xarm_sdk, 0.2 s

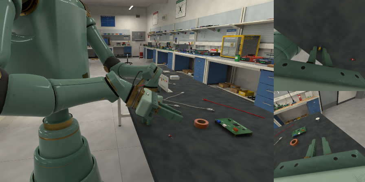R 500 -222 138, 91 -1 -41, -2 -100 -1, 20. L 409 -14 14, -8 -11 -99, 77 -64 1, 19. Base. Camera 416 -692 354, -7 96 -29, 100 7 0
right.set_servo_cartesian([500.5, -222.4, 137.7, -178.8, -65.9, -1.9])
right.set_gripper_position(151)
left.set_servo_cartesian([409.0, -14.0, 13.6, 179.5, 8.0, 49.9])
left.set_gripper_position(146)
base.move(0.0, 0.0, 0.0)

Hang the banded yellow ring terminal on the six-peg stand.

left.set_servo_cartesian([409.1, -14.3, 12.1, 179.4, 8.0, 49.9])
